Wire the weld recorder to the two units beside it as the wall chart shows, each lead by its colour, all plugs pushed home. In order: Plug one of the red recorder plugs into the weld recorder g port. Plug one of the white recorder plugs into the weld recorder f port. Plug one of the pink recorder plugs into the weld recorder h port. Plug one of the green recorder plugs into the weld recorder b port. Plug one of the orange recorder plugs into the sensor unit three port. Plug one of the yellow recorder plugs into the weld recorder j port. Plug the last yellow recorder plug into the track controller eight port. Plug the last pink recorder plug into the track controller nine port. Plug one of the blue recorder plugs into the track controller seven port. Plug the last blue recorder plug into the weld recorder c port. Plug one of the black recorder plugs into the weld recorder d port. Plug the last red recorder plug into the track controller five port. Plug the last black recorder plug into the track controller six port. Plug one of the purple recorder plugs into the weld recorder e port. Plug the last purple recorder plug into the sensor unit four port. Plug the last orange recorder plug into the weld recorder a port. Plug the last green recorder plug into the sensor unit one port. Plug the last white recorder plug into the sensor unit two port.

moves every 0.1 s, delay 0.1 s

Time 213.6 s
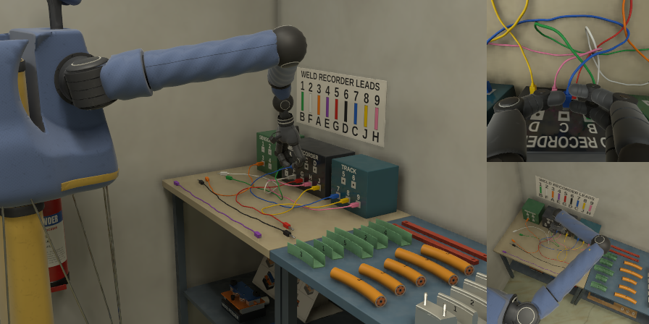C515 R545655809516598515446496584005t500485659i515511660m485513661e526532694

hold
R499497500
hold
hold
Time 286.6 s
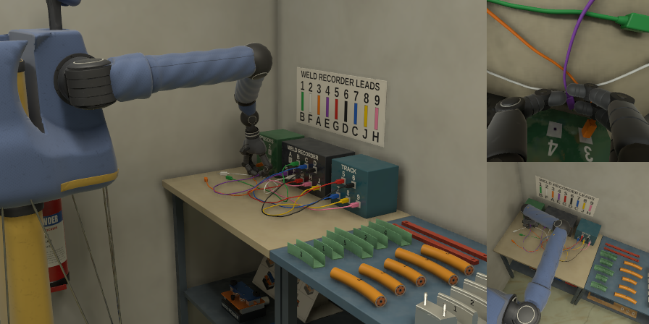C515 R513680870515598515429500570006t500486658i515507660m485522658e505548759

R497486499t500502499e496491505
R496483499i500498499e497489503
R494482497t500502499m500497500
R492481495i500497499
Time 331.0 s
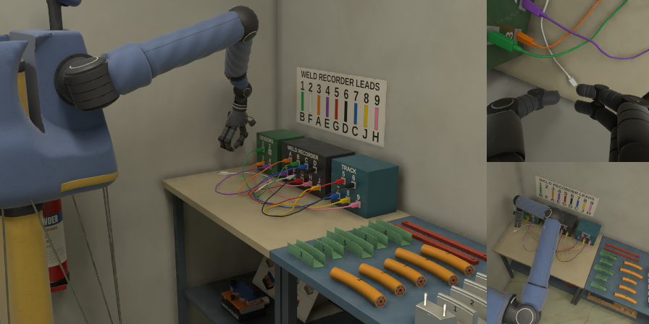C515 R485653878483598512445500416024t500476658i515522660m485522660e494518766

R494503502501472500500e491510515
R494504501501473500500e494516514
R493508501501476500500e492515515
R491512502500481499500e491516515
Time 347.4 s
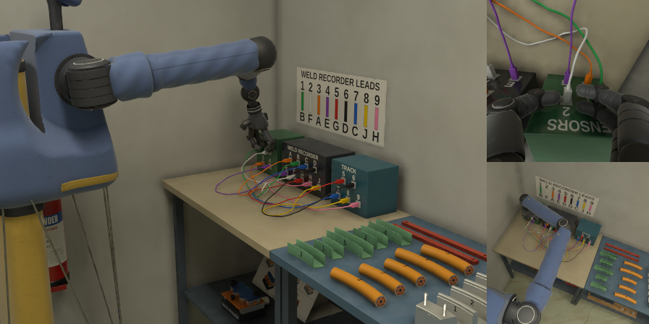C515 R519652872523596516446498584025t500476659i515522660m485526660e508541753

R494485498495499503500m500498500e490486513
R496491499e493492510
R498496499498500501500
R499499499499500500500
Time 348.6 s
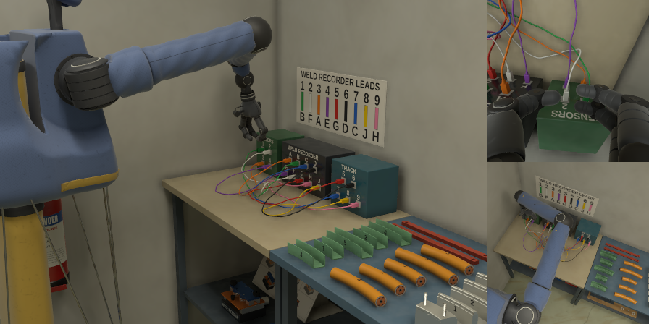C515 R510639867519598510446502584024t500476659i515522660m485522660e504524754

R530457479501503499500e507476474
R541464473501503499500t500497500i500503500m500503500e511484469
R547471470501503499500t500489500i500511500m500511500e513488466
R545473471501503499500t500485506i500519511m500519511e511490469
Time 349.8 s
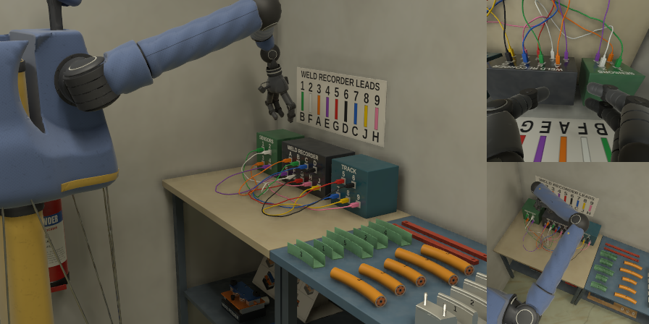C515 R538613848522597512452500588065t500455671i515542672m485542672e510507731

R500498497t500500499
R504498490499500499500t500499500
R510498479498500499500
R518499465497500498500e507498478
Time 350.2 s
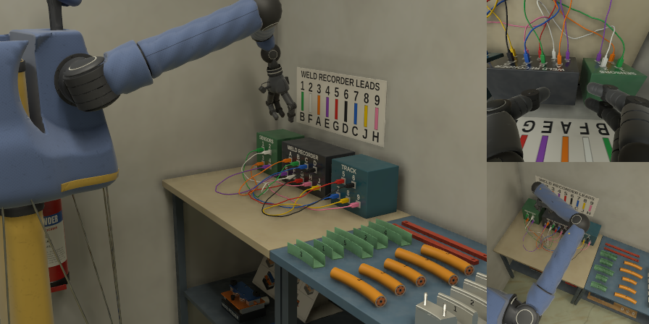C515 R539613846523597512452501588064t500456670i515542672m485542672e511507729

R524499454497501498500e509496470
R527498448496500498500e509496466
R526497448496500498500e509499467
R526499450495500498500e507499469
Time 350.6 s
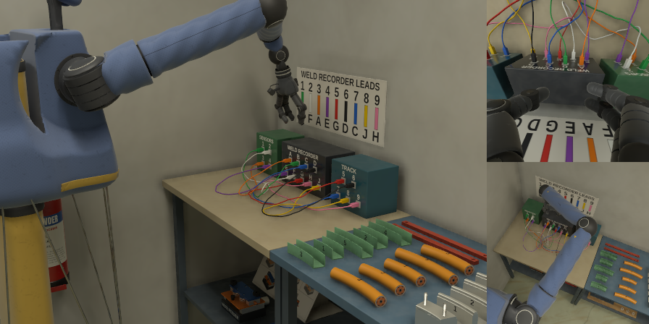C515 R549613828525596508452506588064t500456670i515542672m485542672e514504717

R522498458496500498500e505498474
R516498469497500498500
R508498481
hold
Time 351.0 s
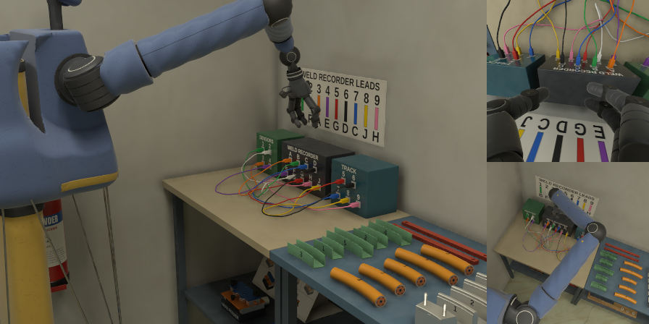C515 R559613810528596503452511587064t500456670i515542672m485542672e516503704

hold
R498499501
hold
hold
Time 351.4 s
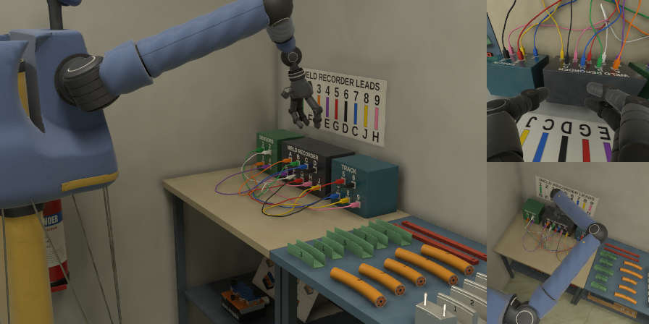C515 R560613808528596502452512587064t500456670i515542672m485542672e516503702

hold
hold
hold
hold
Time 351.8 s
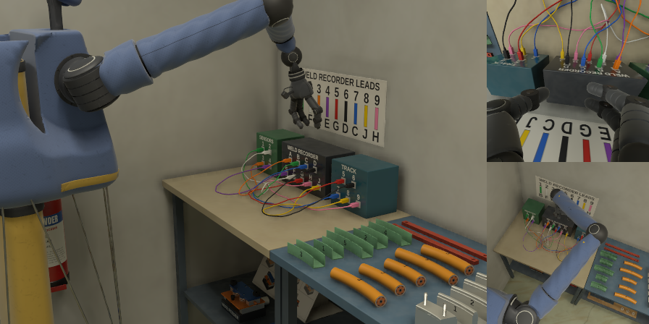C515 R560613808528596502452512587064t500456670i515542672m485542672e516503702

hold
hold
hold
hold
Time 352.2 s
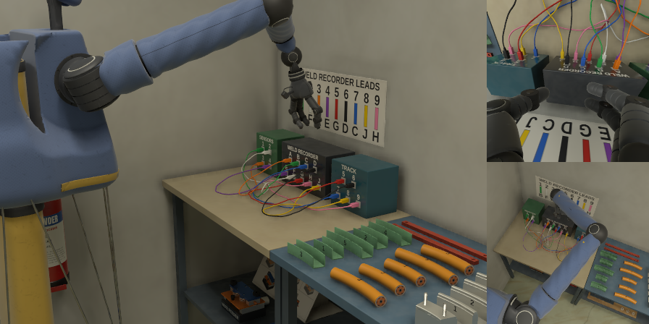C515 R560613808528596502452512587064t500456670i515542672m485542672e516503702

done
